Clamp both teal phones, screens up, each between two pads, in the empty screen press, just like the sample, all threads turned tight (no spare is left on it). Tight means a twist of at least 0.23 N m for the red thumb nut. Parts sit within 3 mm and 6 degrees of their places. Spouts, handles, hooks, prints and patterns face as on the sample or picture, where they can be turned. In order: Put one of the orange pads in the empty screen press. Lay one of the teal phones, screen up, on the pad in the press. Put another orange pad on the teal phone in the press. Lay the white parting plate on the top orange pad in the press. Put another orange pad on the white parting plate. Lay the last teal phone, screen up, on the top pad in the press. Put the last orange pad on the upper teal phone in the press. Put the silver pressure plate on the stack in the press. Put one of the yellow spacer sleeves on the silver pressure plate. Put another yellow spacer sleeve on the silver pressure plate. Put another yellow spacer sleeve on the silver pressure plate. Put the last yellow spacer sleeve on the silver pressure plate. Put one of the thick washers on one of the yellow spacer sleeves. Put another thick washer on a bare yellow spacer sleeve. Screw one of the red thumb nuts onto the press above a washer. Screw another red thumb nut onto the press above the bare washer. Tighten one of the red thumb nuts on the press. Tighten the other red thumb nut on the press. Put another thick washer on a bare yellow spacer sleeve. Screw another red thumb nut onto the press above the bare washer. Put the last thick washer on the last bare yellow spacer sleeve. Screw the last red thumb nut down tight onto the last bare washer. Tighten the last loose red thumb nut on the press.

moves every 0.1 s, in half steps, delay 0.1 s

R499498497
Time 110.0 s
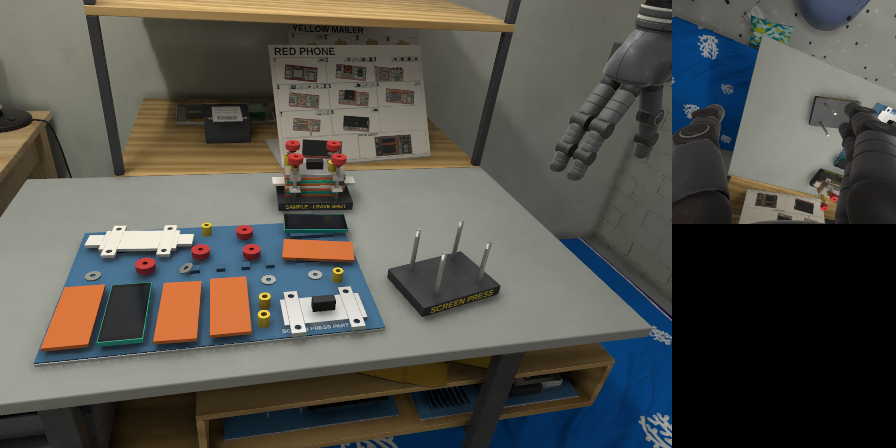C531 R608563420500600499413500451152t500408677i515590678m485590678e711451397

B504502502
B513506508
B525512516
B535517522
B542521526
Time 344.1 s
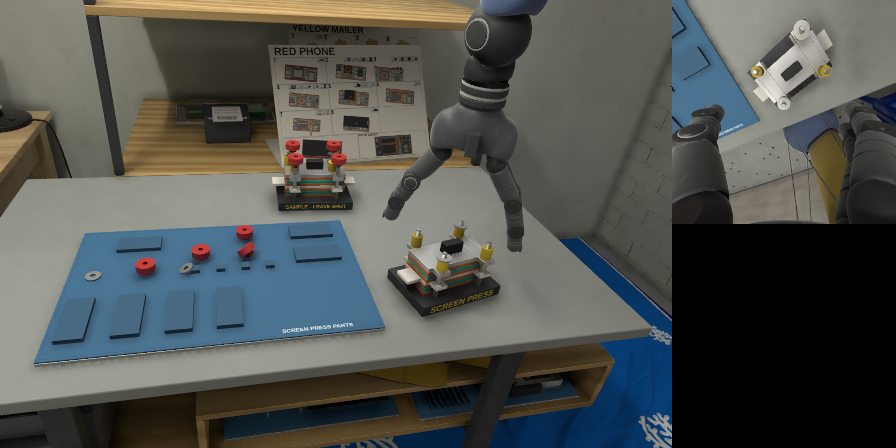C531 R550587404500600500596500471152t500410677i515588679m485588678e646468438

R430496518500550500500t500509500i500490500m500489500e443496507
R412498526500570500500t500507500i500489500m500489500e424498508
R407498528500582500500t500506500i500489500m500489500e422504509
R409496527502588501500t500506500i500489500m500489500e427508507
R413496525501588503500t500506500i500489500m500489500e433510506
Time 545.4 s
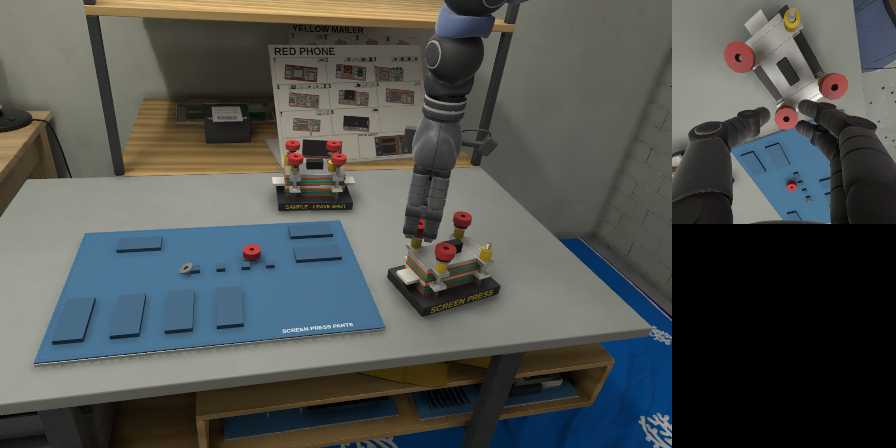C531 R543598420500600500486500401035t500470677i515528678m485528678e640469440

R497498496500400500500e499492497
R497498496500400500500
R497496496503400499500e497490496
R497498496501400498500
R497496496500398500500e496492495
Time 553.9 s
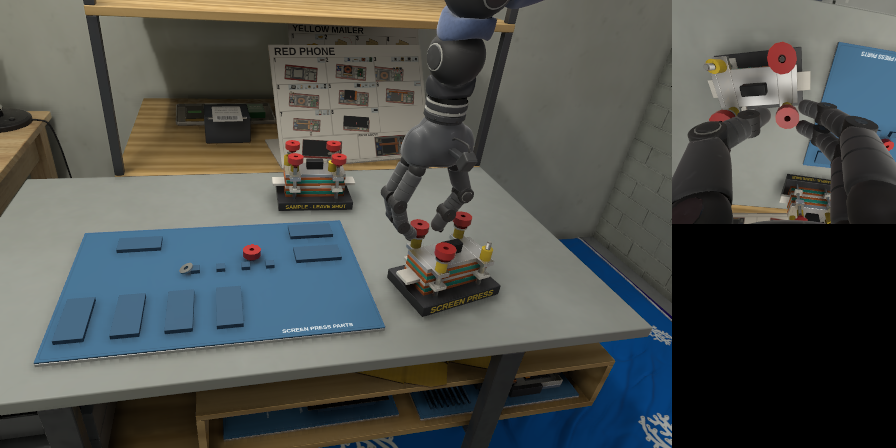C531 R543598420500600500407500462035t500471676i515528678m485528678e642476442

R498498499500404500500
R500498500500404500500e502492497
R498498499501404498500
R497496498503404499500
R497496498500400500500e499494497
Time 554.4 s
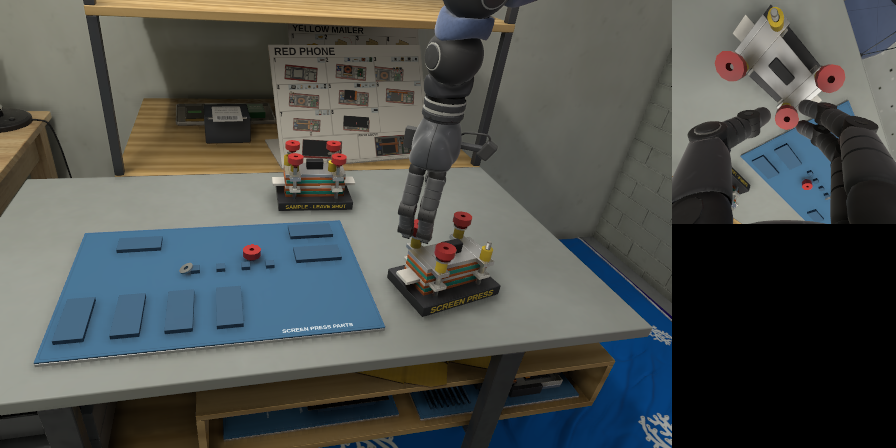C531 R543598420500600500469500405035t500471676i515528678m485528678e641473441

R497496498500398500500
R497496496500400500500
R497498496501400498500e497492498
R497498496501400498500
R496496495502398501500e497490496
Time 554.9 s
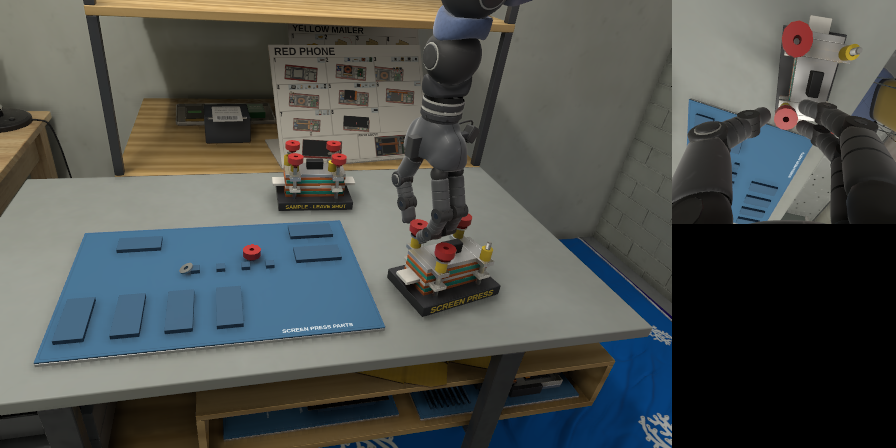C531 R542598420500600500557500418035t500471676i515528678m485528678e640471440

R497498494500398500500
R498498495500398500500e497492496
R500498496500400500500
R500496496500400500500e500492496
R498496495501400498500
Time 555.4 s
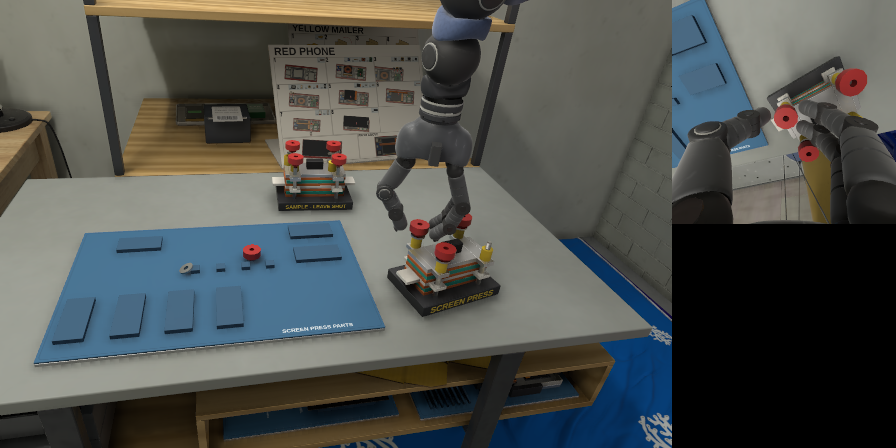C531 R542598420500600500600500495035t500471676i515528678m485528678e638467439

R498496495503400499500e497490498
R500498496500400500500
R503498495500398500500e506492497
R503498495500398500500
R500496496500400500500e500490496
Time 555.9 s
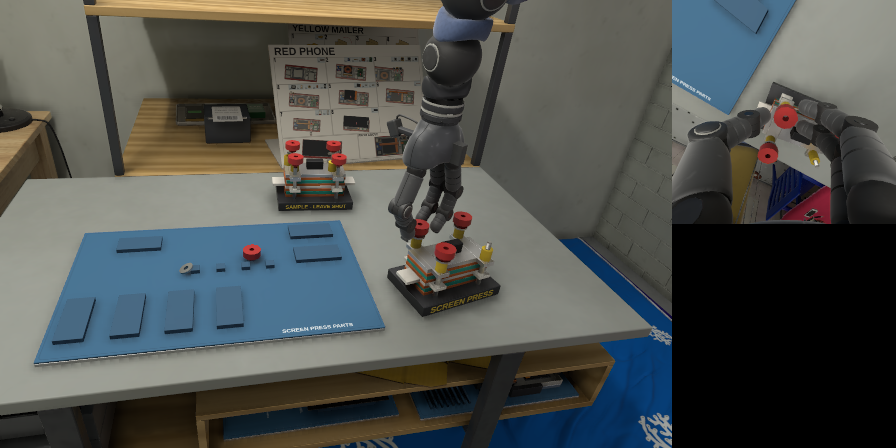C531 R542598419500600500564500577035t500471676i515528678m485528678e637464438

R500496496501400498500
R502496497501418498500e505506503
R502498497500442500500e516530509
R501498498500468500500
hold
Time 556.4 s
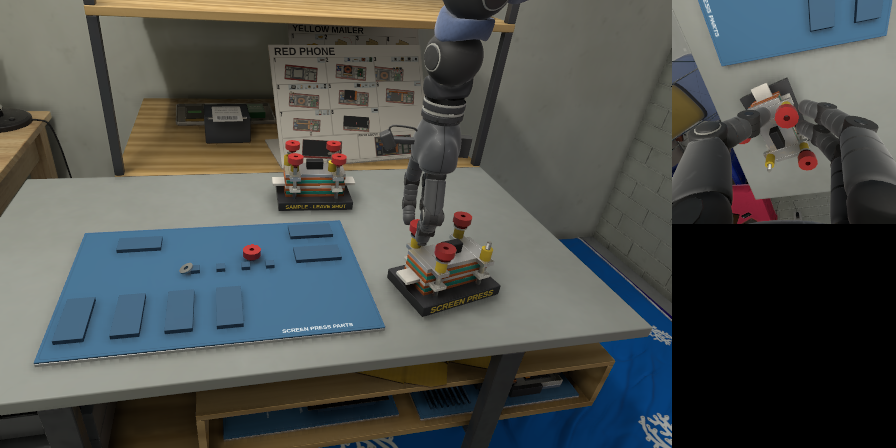C531 R542598419500600500498500600035t500471676i515528678m485528678e638464438

hold
hold
Rt500501500m500499500
R501498498500502500500t500504500i500496500m500495500
hold
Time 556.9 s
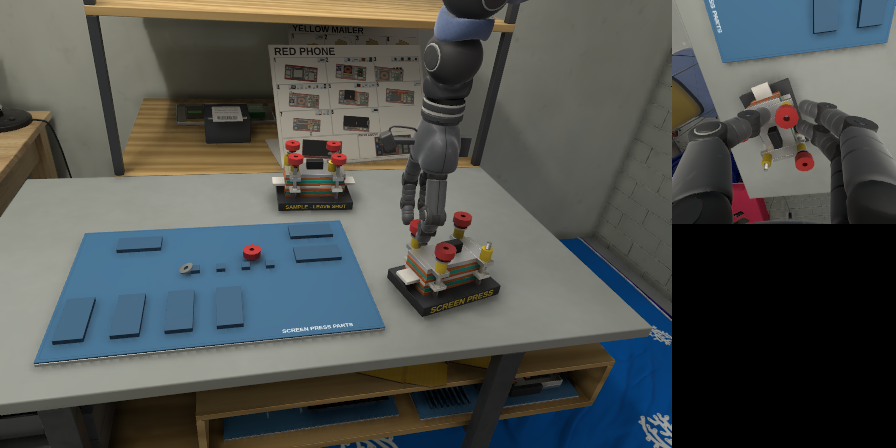C531 R542598419500600500496500600034t500471676i515528678m485528678e638465438

R499496497500502500500t500504500i500496500m500495500
R499496497500504500500t500504500i500496500m500495500
R499496497500506500500t500504500i500496500m500495500
R499498497500516500500t500504500i500496500m500495500
R499498497500532500500t500499500i500501500m500499500
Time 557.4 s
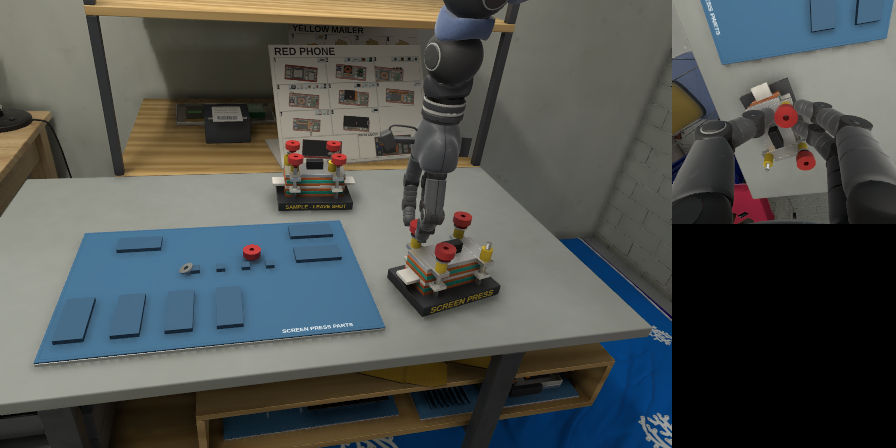C531 R542598419500600500500500600022t500477676i515522678m485521678e638465438

R497498498500558500500t500505498i500497499m500496498
R497498498502582501500t500510496i500493498m500492497
R497498498502594501500t500514495i500490497m500489496e508514507
R497498498500598500500
R497496501500598500500t500513495i500491497m500489496
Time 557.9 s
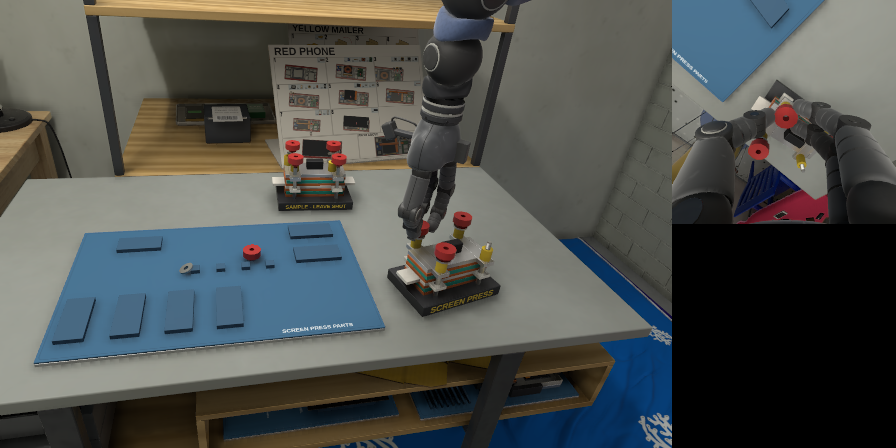C531 R542598419500600500560500580019t500479676i515521677m485520678e638468439

R497496501499600502500t500513495e507518504
R499498502501602503500
R499496502502602501500e507512504
R499496502500602500500
R499498502500602500500e507512504
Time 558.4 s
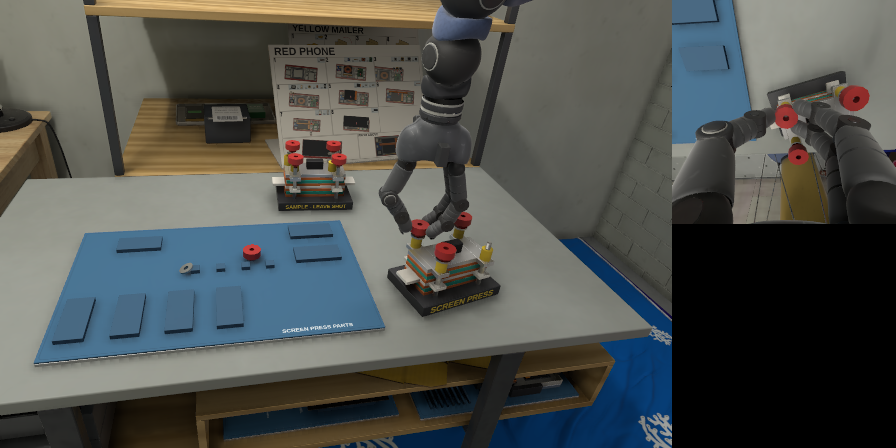C531 R542598420500600500600500501019t500479676i515520677m485520678e639471441

R502496501500602500500
R502496501500602500500e510512503
R502498501502598501500
R503496499502598501500e510512503
R503496499500596500500
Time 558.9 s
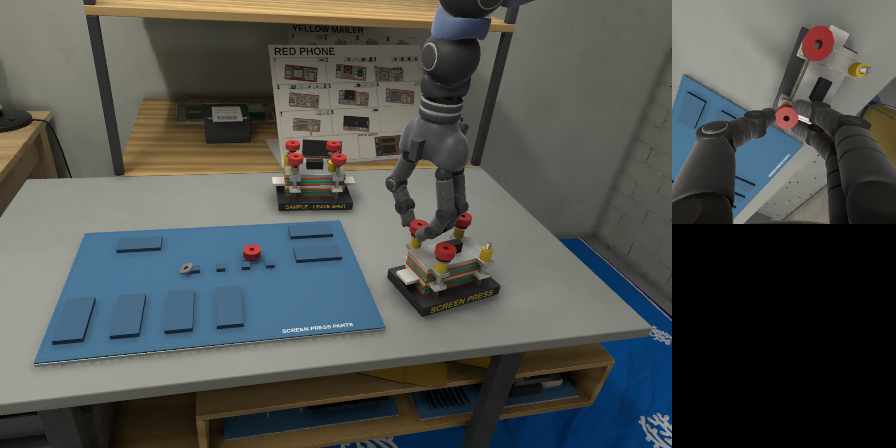C531 R542598420500600500562500421019t500479676i515520677m485520678e640474442

R503498499500596500500e510512503
R504496497500598500500
R504496497502598501500e512512502
R504498497502598501500
R504496497500596500500e510512503
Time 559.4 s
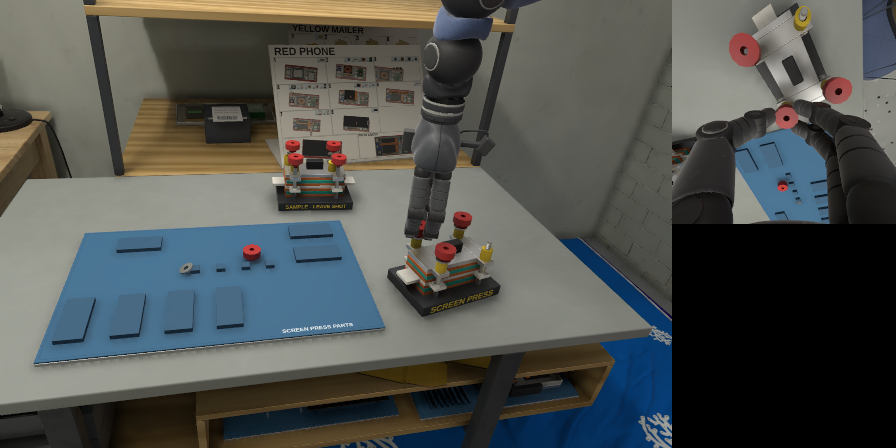C531 R542598420500600500478500402019t500479676i515521677m485520678e642477442

R502496497500596500500
R503498495500598500500e508510502
R503498495500598500500
R501496494500596500500e508510502
R501498494500598500500
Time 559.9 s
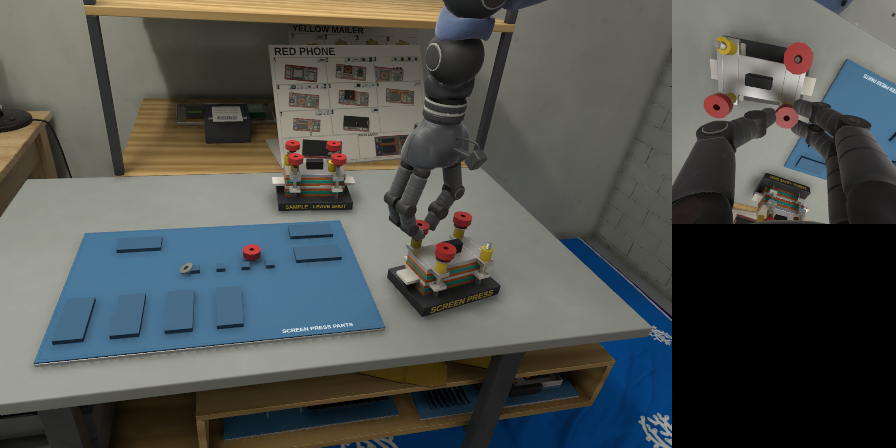C531 R543598420500600500411500455019t500479676i515521677m485520678e643479443

R500498496502598501500e505510503
R500496496500598500500
R498496495500596500500e505510503
R498498495500598500500
R498498495500586500500e504500500
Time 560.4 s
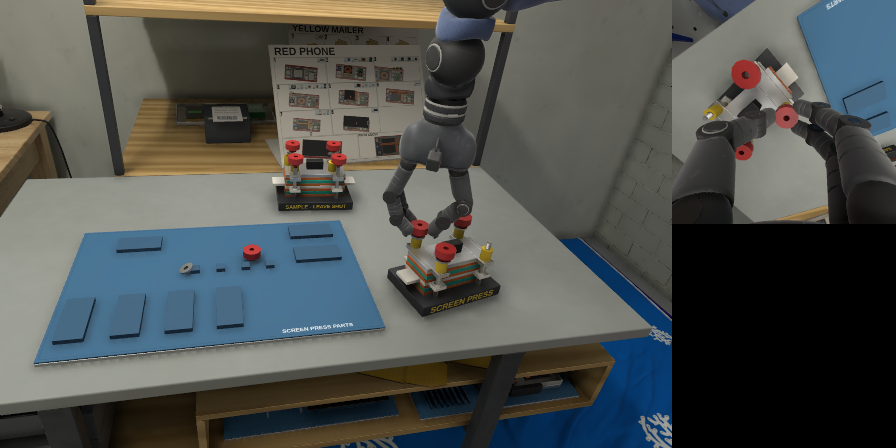C531 R543598419500600500408500540019t500479676i515521677m485520678e643481443

R497496496500564500500e498480495
R499496497500540500500e499472493
Rt500510497m500490497
R499498497500504500500t500509497i500493498m500491497
Rt500508497i500494498m500492497
